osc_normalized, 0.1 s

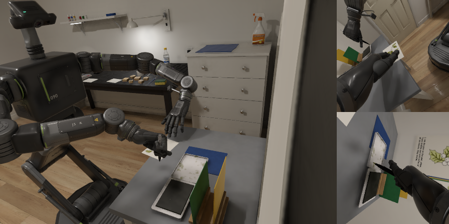R 676 -133 109, 60 -47 -65, 61 79 -2, 0, tips 64 96 80, 23 46 56, 5 45 53, -12 42 46, -29 43 50. L 556 206 27, -3 -10 -99, 11 99 -10, 17, tips 67 -89 86, 30 -116 117, 5 -127 123, -19 -117 119, -39 -84 107. Base. Camera 967 -565 562, -45 77 -45, 89 44 -12

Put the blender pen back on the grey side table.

[0.000, 0.000, 0.000, 0.000, 0.000, 0.000, 1.00, 0.000, 0.000, 0.000, 0.000, 0.000, 0.000, 0.000, 0.000, 0.000, 0.000, 0.000, 0.000, 0.000, 0.000, 0.000, 0.000, 0.000, 0.000, 0.000, 0.000, 0.000, 0.71, 0.000, 0.000, 0.000, 0.000, 0.000, 0.000, 0.000, 0.000, 0.000, 0.000, 0.000, 0.000, -0.004, -0.020, -0.004, 0.000, 0.000, 0.000]
